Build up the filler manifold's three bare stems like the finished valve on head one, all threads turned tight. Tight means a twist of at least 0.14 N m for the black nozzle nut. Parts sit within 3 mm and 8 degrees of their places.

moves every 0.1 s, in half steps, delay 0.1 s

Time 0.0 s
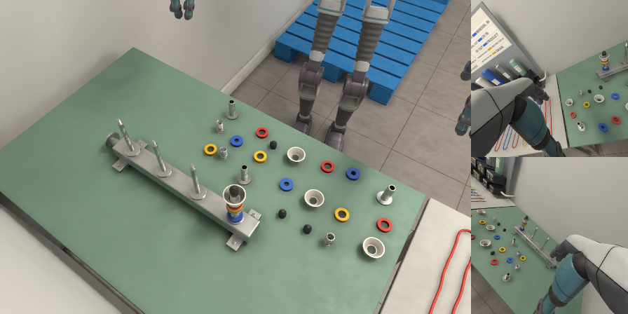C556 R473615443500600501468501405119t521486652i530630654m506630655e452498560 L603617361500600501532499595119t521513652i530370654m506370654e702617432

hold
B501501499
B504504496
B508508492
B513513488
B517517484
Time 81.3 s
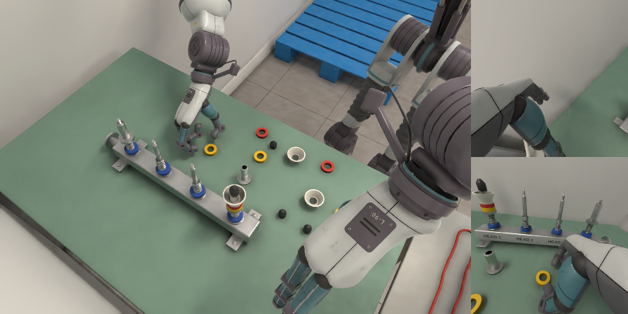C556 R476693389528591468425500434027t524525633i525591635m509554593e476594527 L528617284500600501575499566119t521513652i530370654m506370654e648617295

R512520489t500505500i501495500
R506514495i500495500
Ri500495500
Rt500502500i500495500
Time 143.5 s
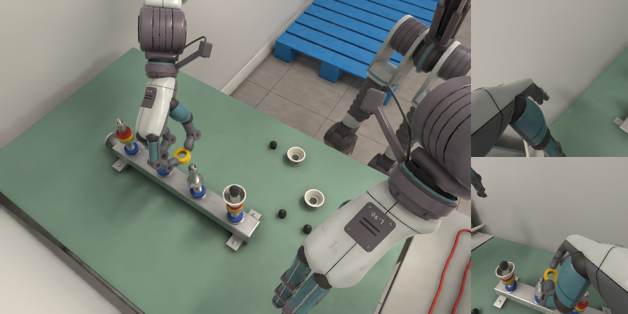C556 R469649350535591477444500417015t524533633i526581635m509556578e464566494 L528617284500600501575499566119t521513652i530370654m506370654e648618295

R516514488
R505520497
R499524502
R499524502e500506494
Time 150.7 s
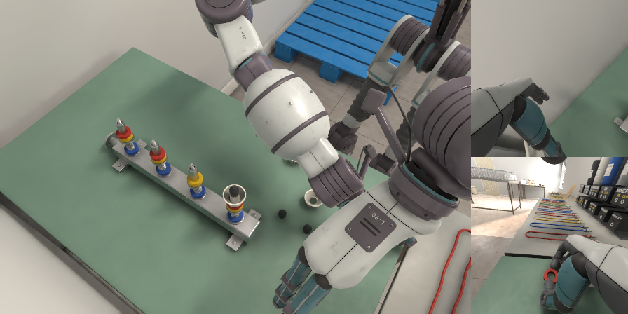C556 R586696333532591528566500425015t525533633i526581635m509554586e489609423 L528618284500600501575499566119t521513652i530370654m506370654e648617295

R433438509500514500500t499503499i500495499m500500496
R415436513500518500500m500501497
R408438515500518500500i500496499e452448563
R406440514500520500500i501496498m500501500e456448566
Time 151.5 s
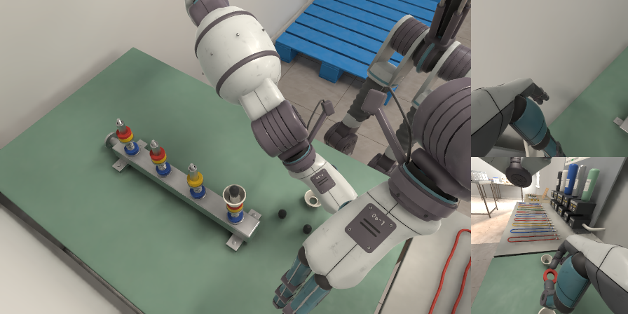C556 R553671337537591519544500410015t524533634i526581636m509556581e471588446 L528618284500600501575499566119t521513652i530370654m506370654e648618295

R404448516500524500500m500500501
R402446515500524500500
R404448516500524500500i500496499e483458564
R404448516502526501500e487456559
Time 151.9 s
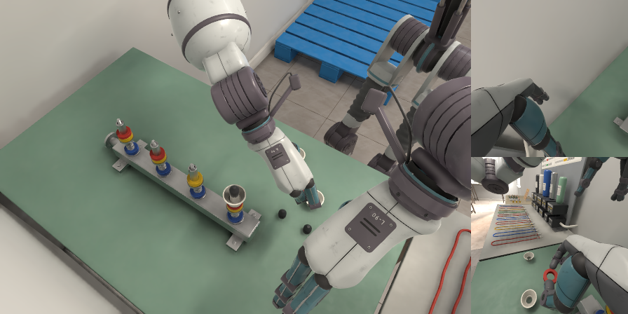C556 R532659340540591511527500404015t524533634i526581635m509556581e466580462 L528617284500600501575499566119t521513652i530370654m506370654e648617295

R402450515502526501500e489462557
R400454514500524500500e492470556
R397462516500522500500e495476553
R396468515500522500500e499482548
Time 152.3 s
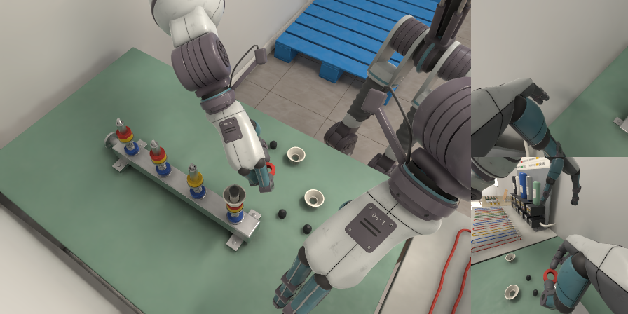C556 R513650342542591504510500401015t524533634i526581636m509556582e464572475 L528618284500600501575499566119t521513652i530370654m506370654e648618295

R394476515500522500500e500486542
R397490516500520500500e500494535
R402502515500520500500
R404514514502518501500
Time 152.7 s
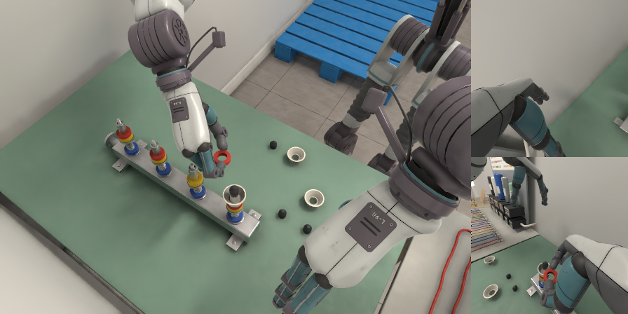C556 R488644346542591497492500400015t524533634i526581636m509556582e464569484 L528617284500600501575499566119t521513652i530370654m506370654e648617296

R411524512501514502500
R433528509499510502500
R456526508
R478512504t500504498i501495498m500500499
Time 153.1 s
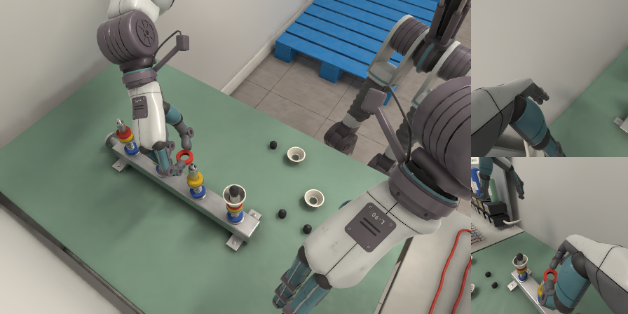C556 R470648348542591493482500402015t524533634i526581636m509556582e464573488 L528618284500600501575499566119t521513652i530370654m506370654e648617295

R494504500t500502498i501496498
Re499490498
Rm500500501
R500500500500502500500
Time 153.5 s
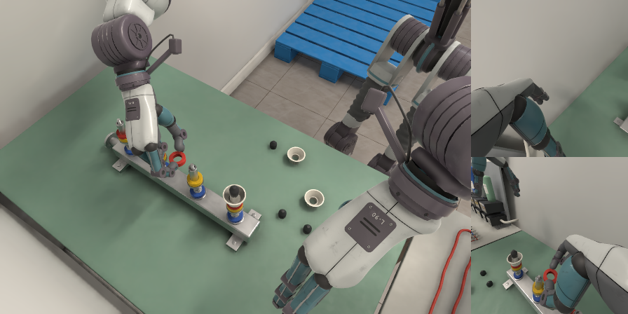C556 R467650349541591492481500402015t525533633i526581636m509556581e464574488 L528617284500600501575499566119t521513652i530370654m506370654e648617295

hold
hold
R515500498
R528500496
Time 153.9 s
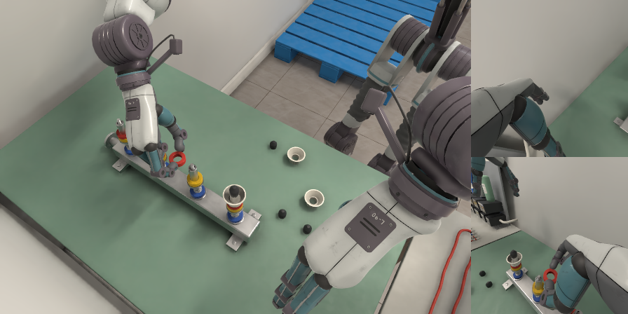C556 R467650348541591492480500402015t525533633i526581636m509556582e464573488 L528617284500600501575499566119t521513652i530370654m506370654e648618295

R533502493
R529506494
R520514497
R506518500
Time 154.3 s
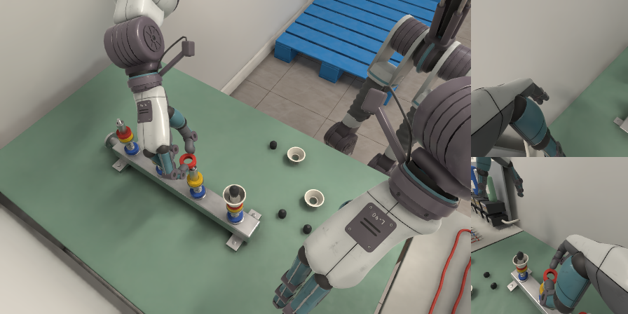C556 R473650347541591492480500402015t525533633i526581636m509556582e464572487 L528617284500600501575499566119t521513652i530370654m506370654e648618295

R500522500
R498522499
R500522500
R500524500
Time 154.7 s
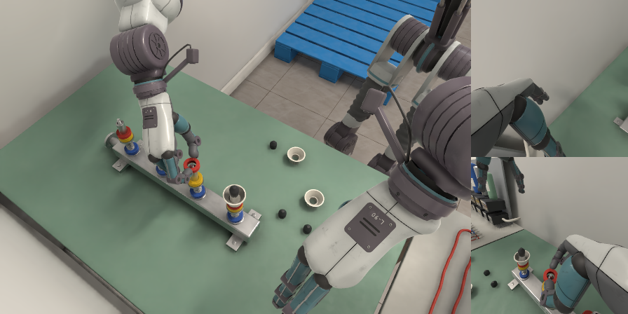C556 R474655347541591492480500402015t525533633i526581636m509556582e464575487 L528617284500600501575499566119t521513652i530370654m506370654e648618295

R500534500e502512492
R500540500e501514490
R500534500
R502530501t500502499i501497499
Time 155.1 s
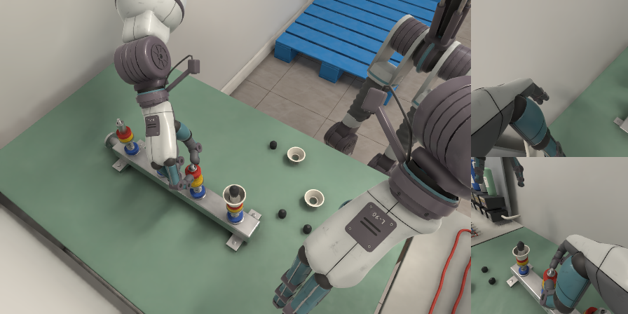C556 R474661347541591492480500402015t525533633i526581636m509556582e464577485 L528617284500600501575499566119t521513652i530370654m506370654e648617295

R498514499t500501500i500499500
R500508500t500499500i500501500
hold
Rt500498500i500502500
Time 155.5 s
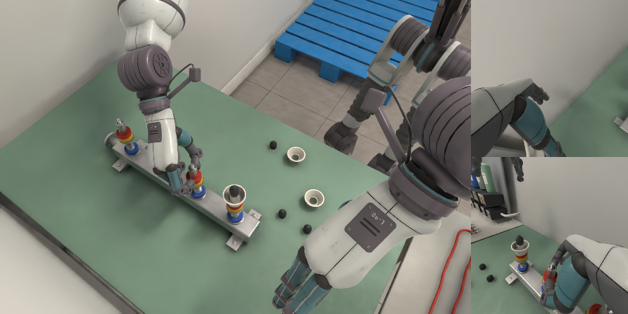C556 R474665347541591492480500402015t525533633i526581636m509556582e464580485 L528617284500600501575499566119t521513652i530370654m506370654e648618295

Rt500498500
Rt500497500i499503500
Rt500494501i499507500m500499504
Rt500493501i499508500m500499507
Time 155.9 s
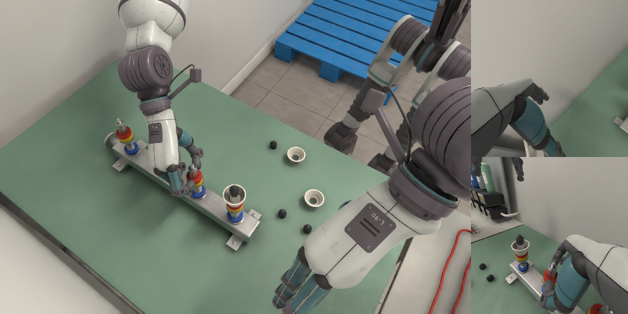C556 R474666347541591492480500402018t525531633i526583636m509556582e464580485 L528618284500600501575499566119t521513652i530370654m506370654e648618295

Rt500496500m500499508
R499498502m500500506
R498486501i500501499m500500504
R494472500
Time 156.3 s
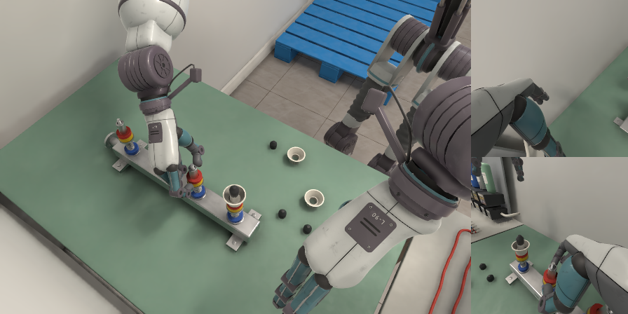C556 R474666347541591492480500402028t524524634i525592636m509554590e464580485 L528617284500600501575499566119t521513652i530370654m506370654e648618295

R494466500
R496468501
R498480499m500500501
hold
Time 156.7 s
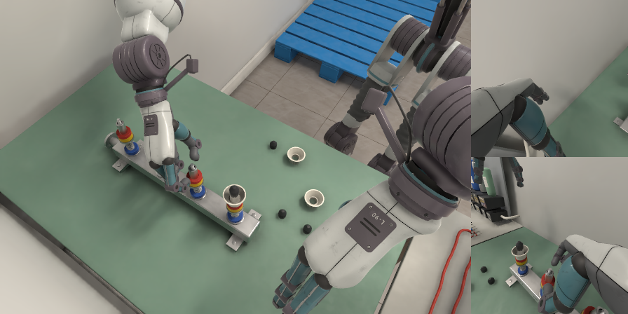C556 R473659348541591492480500402028t524524634i525592635m509554592e464577486 L528617284500600501575499566119t521513652i530370654m506370654e648618295

hold
hold
hold
Rt500498504i499504507m499500505
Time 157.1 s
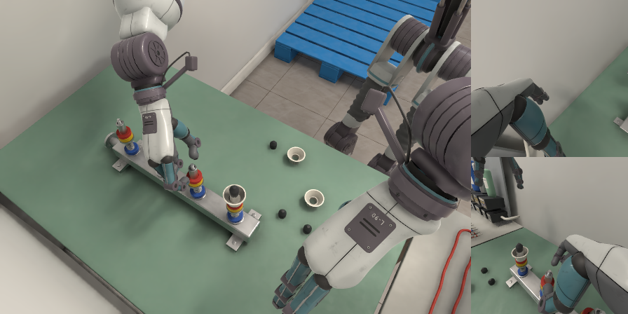C556 R473658347541591492480500402028t524524634i525592635m509554593e464577486 L528618284500600501575499566119t521513652i530370654m506370654e648618295

Rt500488515i501516517m498504525
Rt502476519i502529518m498531550
R500500500t499471514i505530510m501559552
Rt498474504i506515503m502568533
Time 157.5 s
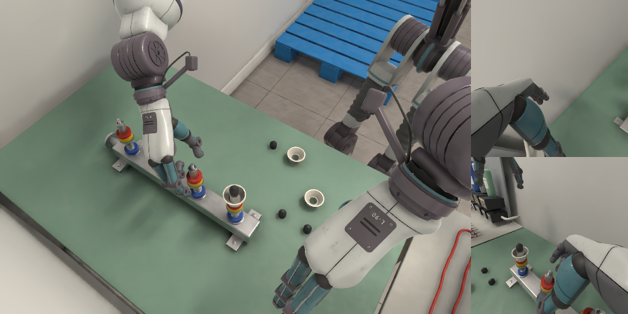C556 R473658347541591492480500402066t525507651i526617654m507569634e464577486 L528617284500600501575499566119t521513652i530370654m506370654e648618295

Rt496486498i507506499m502540512
Rt497493498i505502499m501522500
Rm500509499
R500496500
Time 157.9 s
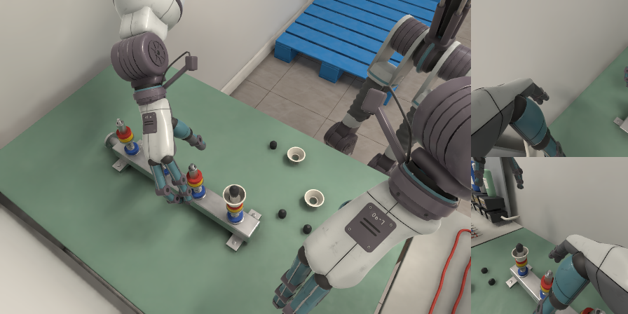C556 R473658348541591492480500402119t521486652i533624655m509626655e464577486 L528617284500600501575499566119t521513652i530370654m506370654e648618295

R502482499m500502500e498484499
R507466498e498474501
R521456494e498468499
R536456490501500502500t501502501i500502499m500498500
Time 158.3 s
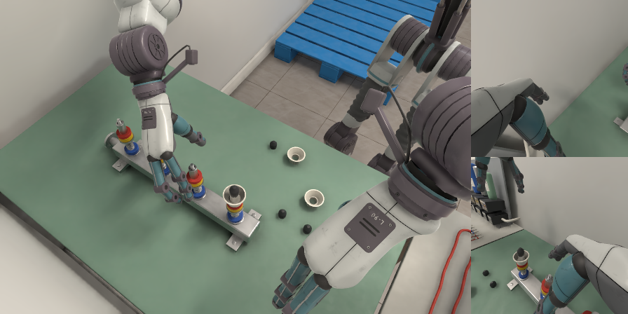C556 R473654347541591491480500402119t521486652i533624655m509630654e464574486 L528617284500600501575499566119t521513652i530370654m506370654e648618295

R555464483502500507500t500505501i500499499m500495500
R571478477502500507500t500508501i500496499m500491500
R580496476502498509500t500510501i500495498m500490500
R581506474502498509500t500512501m500489500e500464456
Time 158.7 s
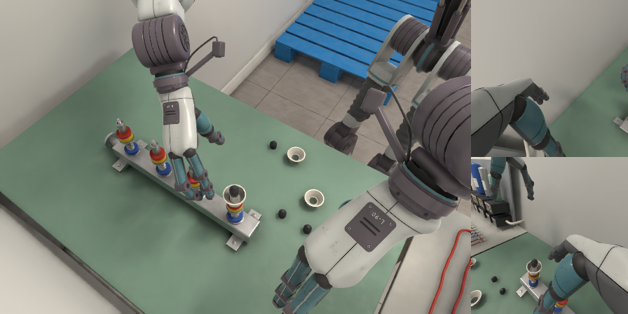C556 R484647344538592492480500402113t521490652i533620657m509625654e463566483 L528617284500600501575499566119t521513652i530370654m506370654e648617295

R583514474502500509500i501495499m500489500
R581520474501500511500i501493500m500489500
R580524476503500511500t500502498i500490500m500489500
R578526475503500511500t500505499i500489500m500489500
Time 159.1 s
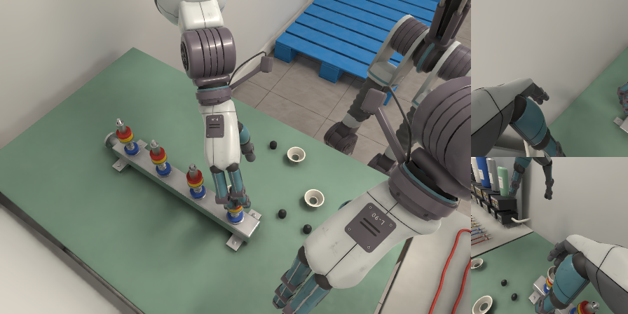C556 R502650339531595494481500402089t521502654i534613655m509611654e464561473 L528617284500600501575499566119t521513652i530370654m506370654e648617295

R578528475501500511500t500508500i500489500m500495500
R580530476501500511500t500510500i500495500m500495500e509528442
R578528477501500511500t500511500i500496500m500496500e512528439
R580528476503500511500t500501500m500497500e515532436
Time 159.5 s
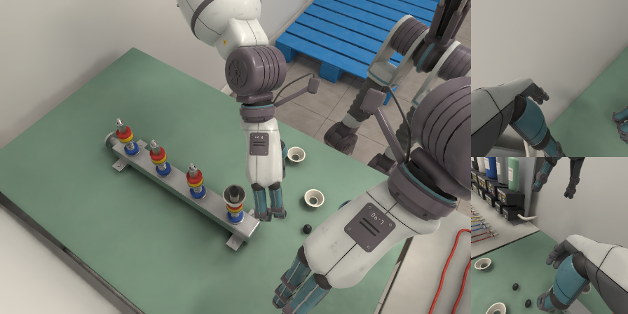C556 R520657333522597496481500402068t521512653i534600655m509601654e465565461 L528618284500600501575499566119t521513652i530370654m506370654e648618295

R578530475503500511500t500499500i500499500e520536433
R580532476501500511500t500501500i500499500e522534431
R578532477501500511500t500501500
R580534477503500511500t500506500i500497500m500497500
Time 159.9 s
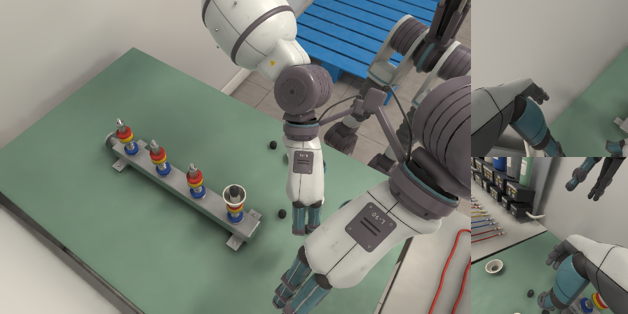C556 R537664328515599497480500402064t521514653i534598655m509599654e469572447 L528617284500600501575499566119t521513652i530370654m506370654e648617295

R578532477503500511500t500501500i500499500m500499500
R578534477501500511500t500501500e536532425
R576536476501500511500t500501500i500501500e541530424
R576538476502500509500e544534427
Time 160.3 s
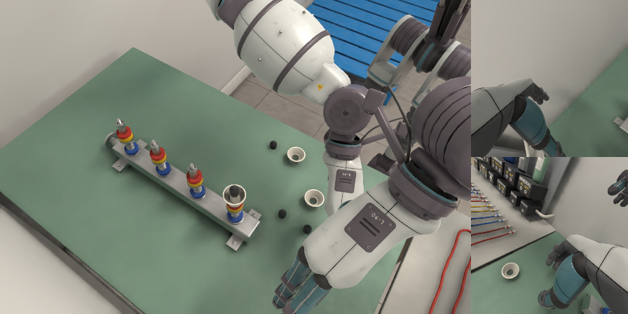C556 R553671323507600499480500402060t521516653i534597655m509597654e476580431 L528618284501600501575499566119t521513652i530370654m506370654e648617295

R571542477502500509500e547538432
R564548481502500509500e547540441
R548544487e537534459
R527536493e523526478
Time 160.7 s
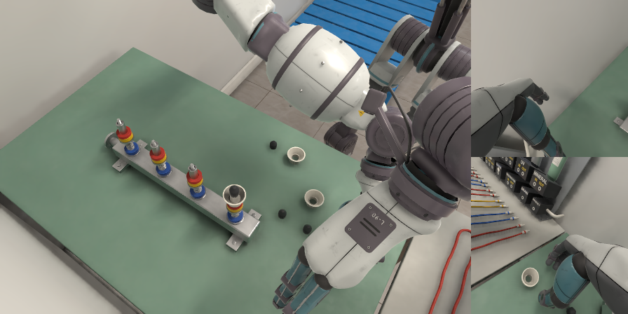C556 R566679319501600501480501402060t521517653i534597655m509598654e486588416 L528618284500600501575499566119t521513652i530370654m506370654e648617295

R511520497
hold
hold
hold
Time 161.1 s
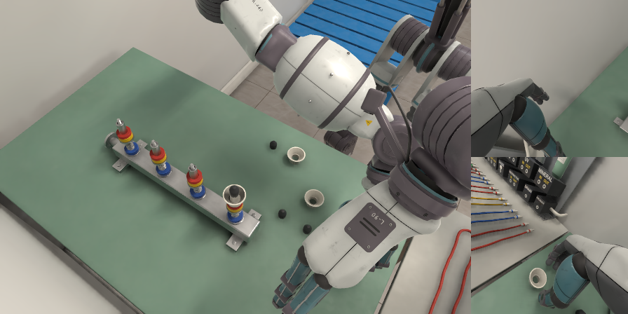C556 R570684318500600500480500402060t521517653i534597655m509598654e490591413 L528617284500600501575499566119t521513652i530370654m506370654e648617295

R506502500
R515506498t500502500i500498500m500498500
R520514497t500505500i500495500m500495500
R520520497t500505500
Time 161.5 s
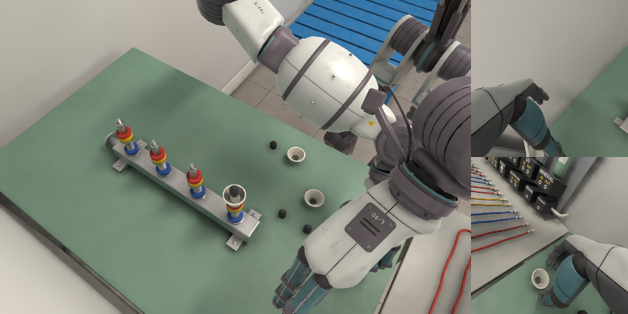C556 R572685318500600500480501402059t521518653i534597655m509597654e490592412 L528617284500600501575499566119t521513652i530370654m506370654e648617295

R515522498t500505500i500495500m500495500
R509518498t500504500i500495500m500495500
R502510499t500504500i500495500m500495500
R500504500t500504500i500495500m500495500
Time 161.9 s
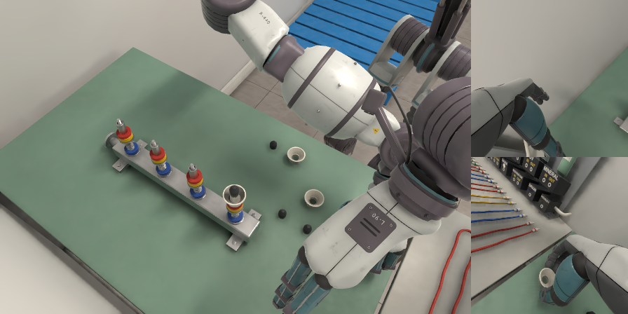C556 R575689317500600501480501402045t522524653i534590655m509590654e493596411 L528617284500600501575499566119t521513652i530370654m506370654e648617295

Rt500505500i500495500m500495500
Rt500501500i500499500m501500500
Rt500505499i500498499m500499499
Rt501510498i499496499m500497499
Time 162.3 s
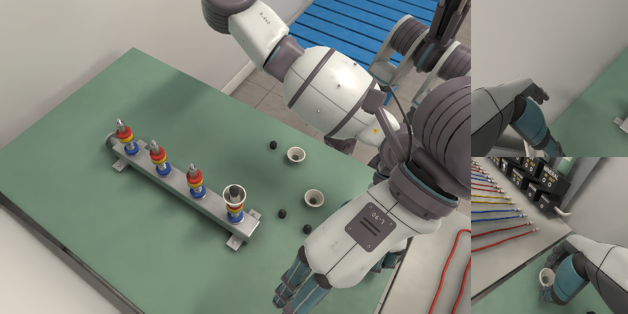C556 R575689317500600500480500402042t521525654i534588655m509587655e493596411 L528617284500600501575499566119t521513652i530370654m506370654e648617295

Rt501513497i499494498m500495498
Rt501512498i499494499
R498498499i499493499m500494498
R493484502
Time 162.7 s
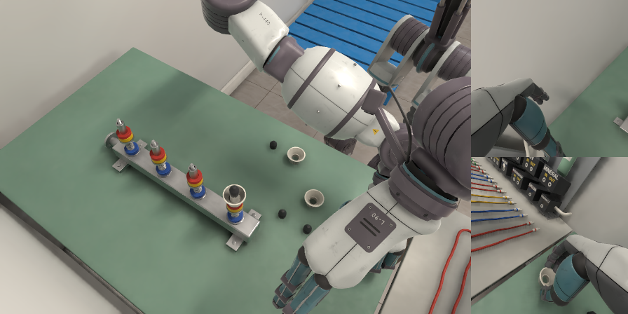C556 R575689317500600500480500402040t522527653i534588654m509587654e493597411 L528617284500600501575499566119t521513652i530370654m506370654e648617295

R484468506e486470506
R463450512e471454521
R443438517500502500500e460446536
R425436522e452444551
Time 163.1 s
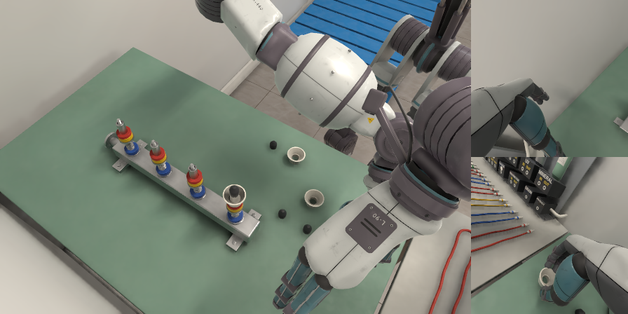C556 R569681319500600500480500402040t522526653i534587655m509586654e489591413 L528617284500600501575499566119t521513652i530370654m506370654e648617295

R420436524500502500500e452442557
R417440528502504501500e455444562
R415440525e458444565
R414444525500504500500e461446568
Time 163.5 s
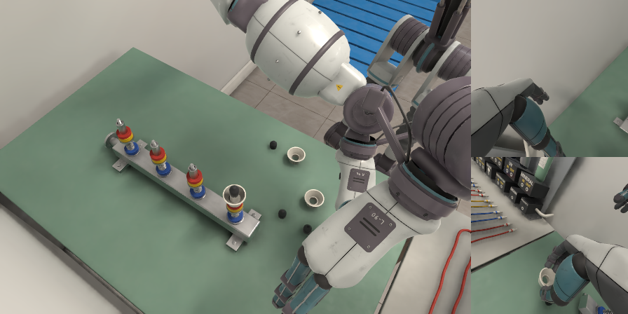C556 R554669324500600500478500402040t522526653i534587655m509586654e479579425 L528617284500600501575499566119t521513652i530370654m506370654e648617295

R413446527e463448570
R413444527500504500500e469448570
R413446527e473450571
R412444524502504501500e477450570
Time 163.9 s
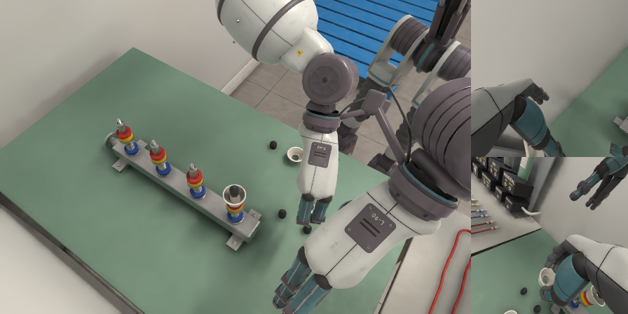C556 R533656330500600500475499403040t522526653i534587655m509586654e471568441 L528618284500600501575499566119t521513652i530370654m506370654e648618295

R411448526502504499500e480456569
R411448526500504500500e484458570
R411450528500504500500e486462571
R408454529502504501500e490464568
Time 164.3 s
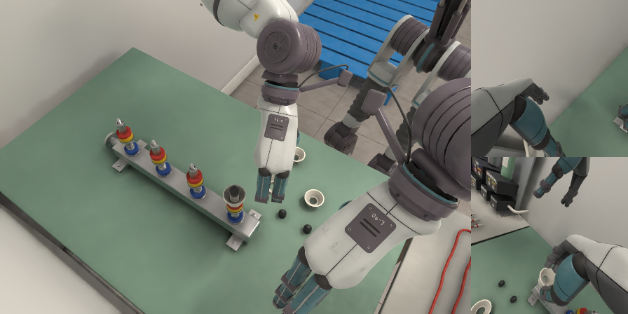C556 R514645336500600500473500404040t522526653i534587655m509586654e466558456 L528618284500600501575499566119t521513652i530370654m506370654e648618295

R406462531502504501500e493472567
R402466528500504500500e494476565
R402480530e495486559
R404494530502504501500e497496553
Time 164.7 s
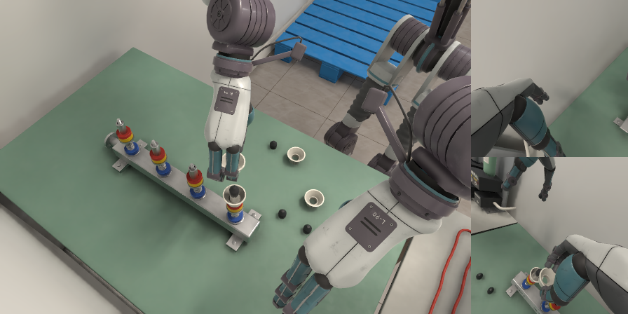C556 R496637341500600500470500404040t522526653i534587655m509586654e465551471 L528617284500600501575499566119t521513652i530370654m506370654e648617295

R407496527e499498548
R415514525500502500500e498506541
R424528526500502500500e497514530
R441524518e498510520
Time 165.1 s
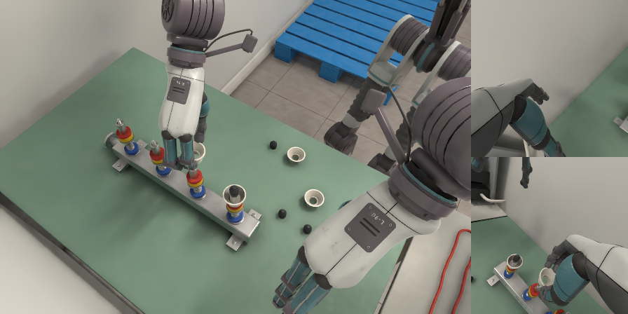C556 R474638348500600501469501405040t522526653i534587655m509586654e464552481 L528618284500600501575499566119t521513652i530370654m506370654e648617296

R459522511
R480512505
hold
hold
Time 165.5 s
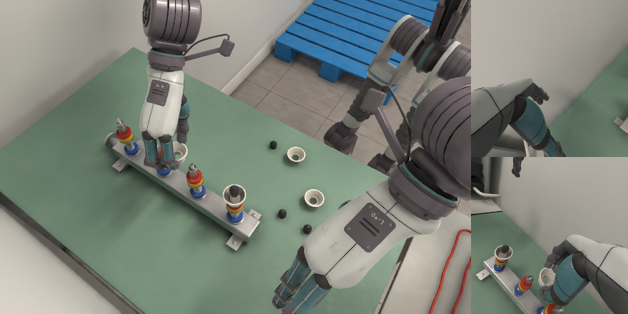C556 R466642350500600500468500405040t522526653i534587655m509586654e464554484 L528617284500600501575499566119t521513652i530370654m506370654e648618295

hold
R516502494
R530506490
R534510489
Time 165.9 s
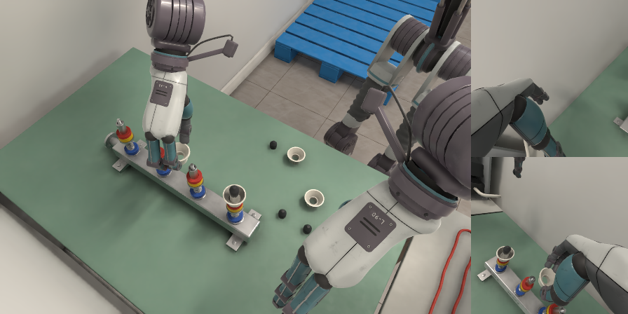C556 R468642349500600500468500405040t522526653i534587655m509586654e464554484 L528617284500600501575499566119t521513652i530370654m506370654e648618295

R530512490
R518516495
R504520499
R500524500
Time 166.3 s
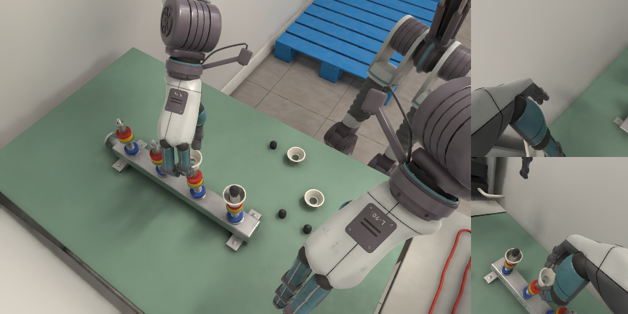C556 R474645348500600501468500405040t522526653i534587655m509586654e464556481 L528617284500600501575499566119t521513652i530370654m506370654e648618295

R500524500e500508494
R500528500e500508494
R500530500e500514494
R500532500e499518496
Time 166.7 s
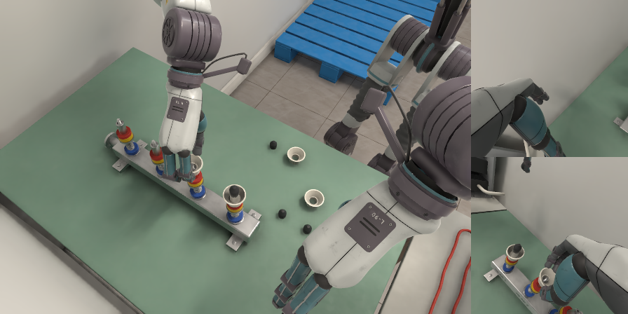C556 R474651348500600501468501405040t522526653i534587655m509586654e463558480 L528617284500600501575499566119t521513652i530370654m506370654e648618295

R498526499t501509498i500495499m499496499e501516498
R500520500t500503500i500498500m500499500e501510498
R500512500t500499500i500501500m500501500
hold
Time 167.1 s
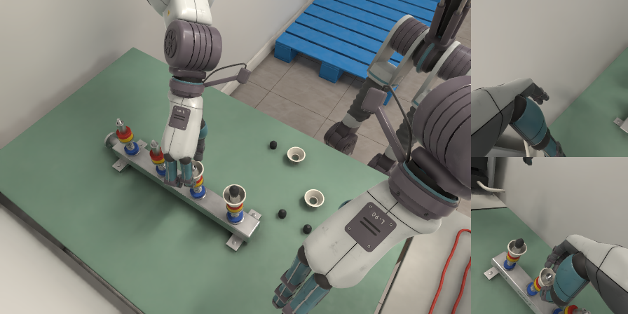C556 R473655347500600500468500405041t522526653i534587655m509587654e463561479 L528617284500600501575499566119t521513652i530370654m506370654e648617295

Ri500501500m500501500
Rt500499500i500501500m500501500
Rt500497500i500503500m500503500
Rt500493500i500507500m500507500
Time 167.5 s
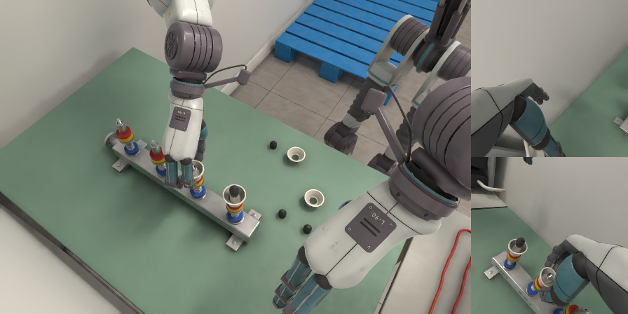C556 R474656348500600500468500405044t521525653i534589655m509588654e463561479 L528617284500600501575499566119t521513652i530370654m506370654e648617295

Rt500493500i500508500m500509500
Rt500496500
R500496500
R502480501
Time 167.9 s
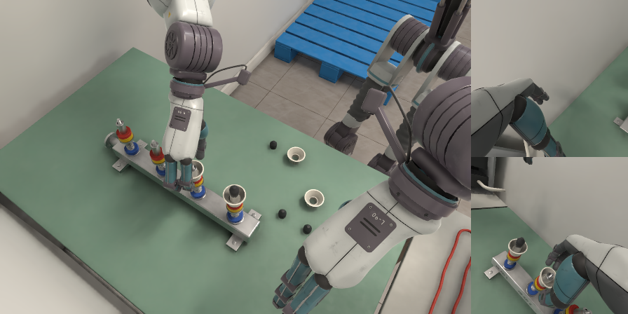C556 R474656348500600501468500405059t521518653i534597655m509597654e463562479 L528617284500600501575499566119t521513652i530370654m506370654e648617295

R504462499
R515442500
R529434500e502462507
R544446500e502468501
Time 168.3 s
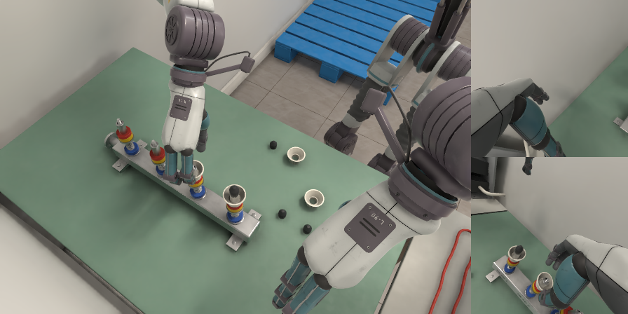C556 R476647348500600500468500405059t521518653i534598655m509598654e463558480 L528617284500600501575499566119t521513652i530370654m506370654e648617295

R556466500e501482496
R574496503e500500485
R585510500e499508477
R596532501e499522466
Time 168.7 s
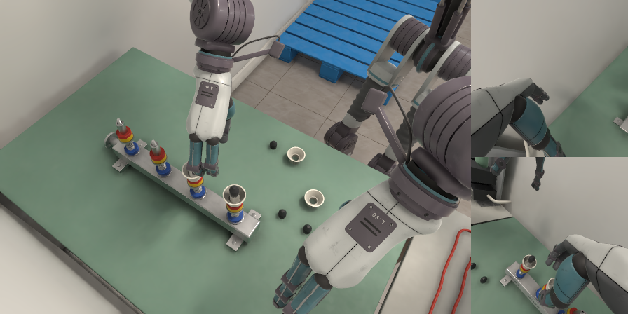C556 R487641348500600500468500405059t521518653i534598655m509598654e464554479 L528617284500600501575499566119t521513652i530370654m506370654e648617296

R599546502e501534461
R598552501e503540455
R597562503e504548449
R593566502e505554447
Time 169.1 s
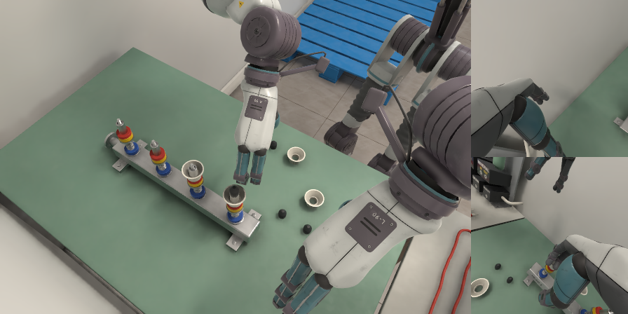C556 R510651349500600501468500405060t521518653i534598655m509598654e464561471 L528618284500600501575499566119t521513652i530370654m506370654e648617295

R589566501e509558446
R587574502e512566445
R581574501e515568448
R568582501e519572456
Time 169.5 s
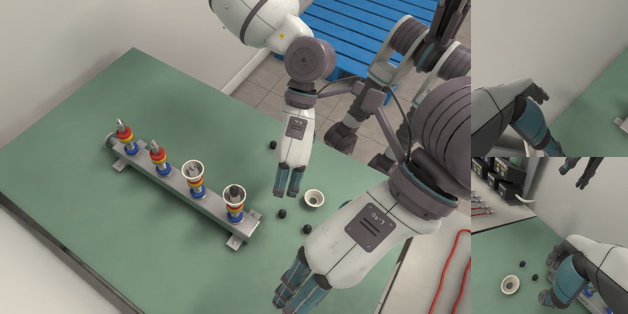C556 R530666349500600501468501405060t521518653i534598655m509598654e466573459 L528617284500600501575499566119t521513652i530370654m506370654e648617295

R554582501e519570464
R533570501e515556477
R516552503e511540491
R502522499e504516499
